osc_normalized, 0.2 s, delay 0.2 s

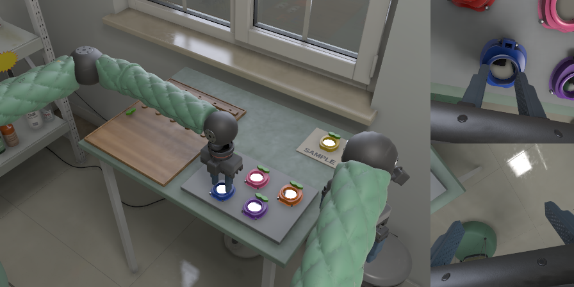R 774 -525 269, 0 0 -100, 0 -100 0, 110. L 766 -108 52, 0 0 -100, 30 -95 0, 36. Camera 274 -820 995, 41 62 -67, 82 -57 -2

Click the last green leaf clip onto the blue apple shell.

[-0.005, 0.005, 0.007, -0.001, -0.004, 0.001, -1.00, -0.031, 0.285, 0.060, 0.000, -0.002, -0.130, -0.13]
